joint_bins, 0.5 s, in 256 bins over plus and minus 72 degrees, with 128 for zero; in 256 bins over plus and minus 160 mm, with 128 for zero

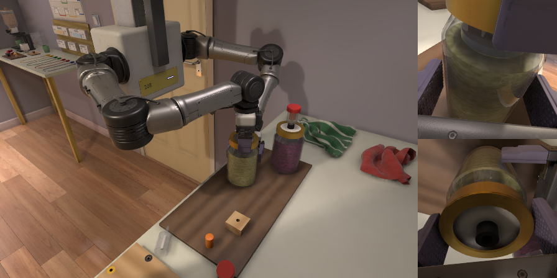R joints 86 26 -83 97 -93 95 -143, 530 -80 170, 0 0 -100, -54 84 0, 94. L joints 86 25 -123 102 -74 -29 -24, 520 -52 93, 37 -92 -11, -93 -37 0, 94. Torso joints 418. Base. Camera 856 -674 595, -52 67 -53, 80 60 -2

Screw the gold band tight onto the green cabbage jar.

128 128 128 128 128 128 128 212 128 128 128 128 128 128 128 255 128 128 128 128
